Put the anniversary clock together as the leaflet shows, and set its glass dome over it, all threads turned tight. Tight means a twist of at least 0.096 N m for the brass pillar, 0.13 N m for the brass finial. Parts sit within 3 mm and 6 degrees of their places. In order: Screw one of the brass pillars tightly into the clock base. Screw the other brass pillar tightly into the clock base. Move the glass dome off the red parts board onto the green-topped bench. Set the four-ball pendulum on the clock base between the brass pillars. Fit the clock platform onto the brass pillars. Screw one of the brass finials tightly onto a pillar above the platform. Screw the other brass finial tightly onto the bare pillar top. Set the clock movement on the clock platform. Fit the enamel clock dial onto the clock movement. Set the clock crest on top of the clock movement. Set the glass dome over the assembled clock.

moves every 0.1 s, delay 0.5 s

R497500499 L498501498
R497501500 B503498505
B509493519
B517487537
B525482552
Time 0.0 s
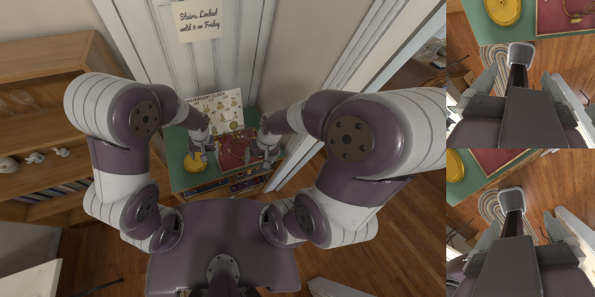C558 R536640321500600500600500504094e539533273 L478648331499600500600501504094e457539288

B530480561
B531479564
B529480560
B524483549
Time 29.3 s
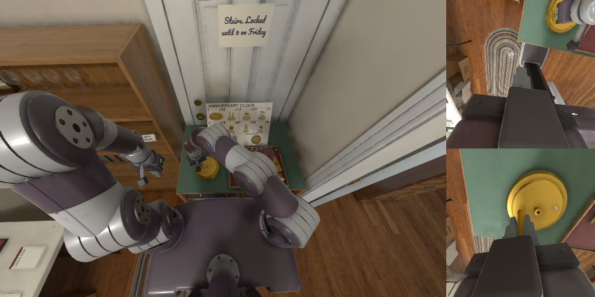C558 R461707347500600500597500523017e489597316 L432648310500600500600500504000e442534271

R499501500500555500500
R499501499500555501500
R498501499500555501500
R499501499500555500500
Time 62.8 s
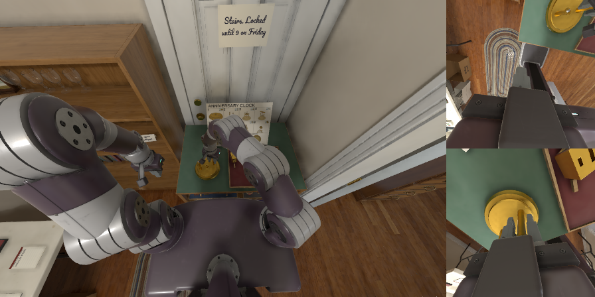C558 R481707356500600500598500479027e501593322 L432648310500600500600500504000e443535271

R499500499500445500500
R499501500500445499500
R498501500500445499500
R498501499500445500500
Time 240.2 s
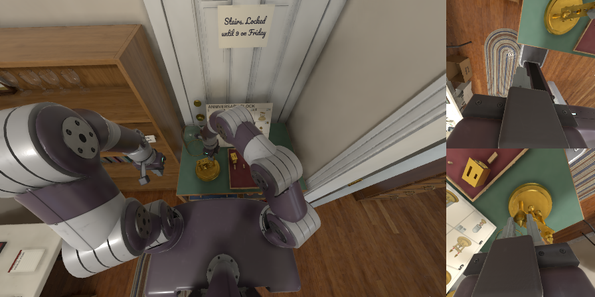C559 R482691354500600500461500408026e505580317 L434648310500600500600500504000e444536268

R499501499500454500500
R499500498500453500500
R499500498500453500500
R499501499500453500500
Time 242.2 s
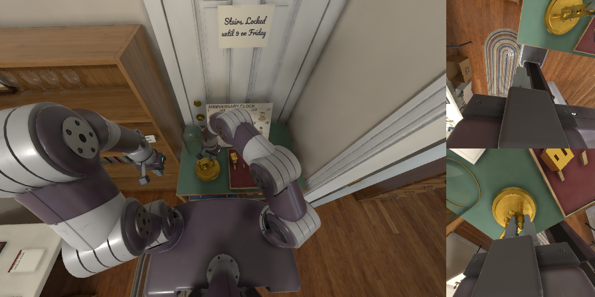C559 R482693354500600500589500455017e504582317 L434648310500600500600500504000e444536268

R499501499500535499500
R499501499501534499500
R498501498501531500500
R498501498500527500500
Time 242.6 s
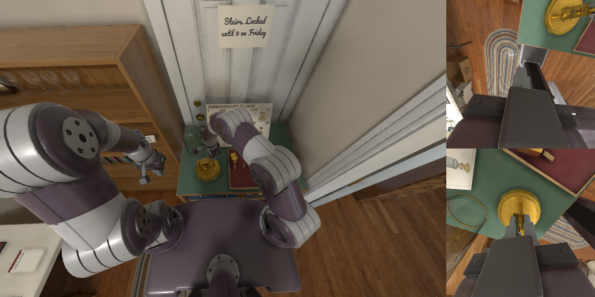C559 R482693354500600500558500419017e504582317 L434648310500600500600500504000e444536268

R499501499500519500500
R499501499500511500500
R499501499500505500500
hold
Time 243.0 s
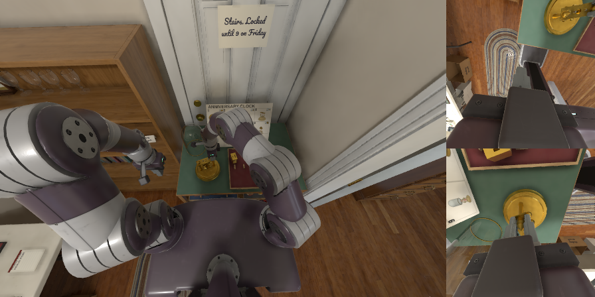C559 R482693354500600500512500401018e504582317 L434648310500600500600500504000e444536268

hold
R498501499500500500510
R498501499500500500508
hold
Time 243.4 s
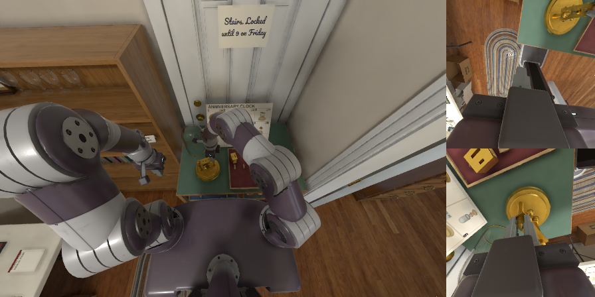C559 R482693354500600500487500401017e504582317 L434648310500600500600500504000e444536268

R499500499
hold
hold
hold
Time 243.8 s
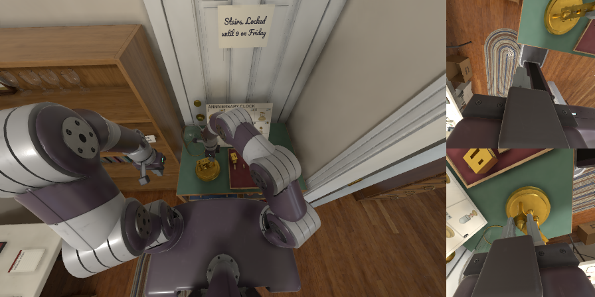C559 R482694354500600500487500401024e504582317 L434648310500600500600500504000e444536268

R499492499
R500484500
R504482501500495500500
R509486502500489499506
R512495504500478499500
R514503506500468500505
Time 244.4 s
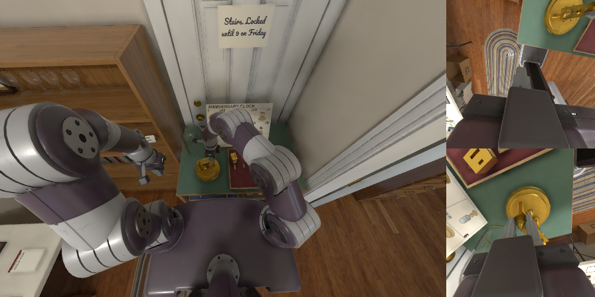C559 R482693354500600500487500401024e504582317 L434648310500600500600500504000e444536268

R516510507500463500500
R519514507500462499505
R520517507500462499500
R520517507500462500505
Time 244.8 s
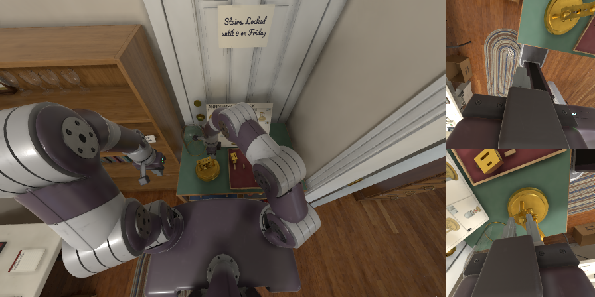C559 R485686355500600500499500400030e508576316 L434648310500600500600500504000e444536269

R521517507500462500500
R521517507501462500504
R520517507501463500500
R520516507500463499505
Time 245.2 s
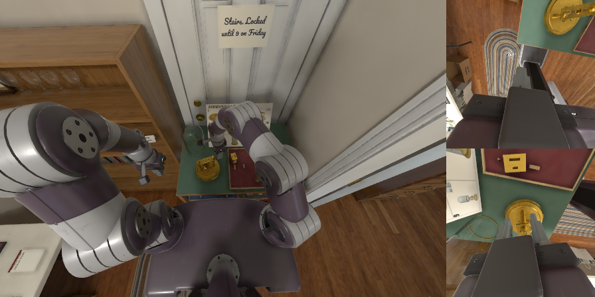C559 R493691358500600500551500414041e512579320 L434648310500600500600500504000e444536268

R520516508500462499500
R520516507501463499503
R517514506501468500500
R513511504500475500500
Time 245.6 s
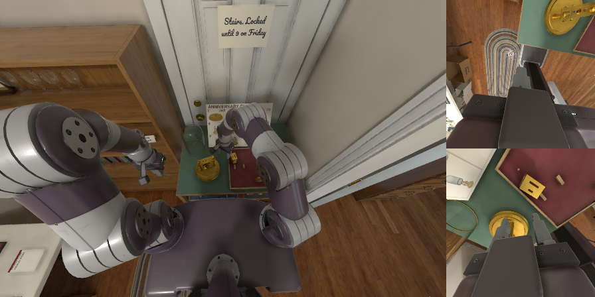C559 R501697362499600500586500449050e515583323 L433648310500600500600500504000e444536268

R507507502500486499500
R501502500501495499500
R499500499501499500500
hold
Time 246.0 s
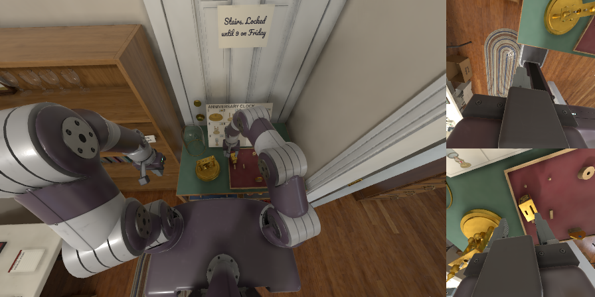C559 R510704366500600500600500502058e521589327 L433648310500600500600500504000e444536268

hold
hold
hold
hold
